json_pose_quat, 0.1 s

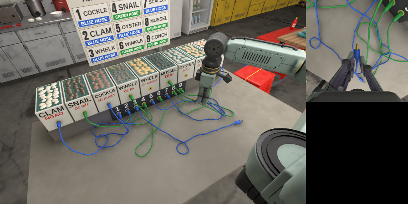R 608 -160 122, 3 4 -100, 63 -77 -1, 14. Base. Camera 213 267 608, 68 -31 -67, -47 -88 -6
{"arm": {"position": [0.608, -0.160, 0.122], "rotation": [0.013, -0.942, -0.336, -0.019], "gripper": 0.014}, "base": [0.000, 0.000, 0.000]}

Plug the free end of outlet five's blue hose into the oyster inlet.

{"arm": {"position": [0.650, -0.188, 0.133], "rotation": [0.007, -0.984, -0.176, -0.026], "gripper": 0.000}}
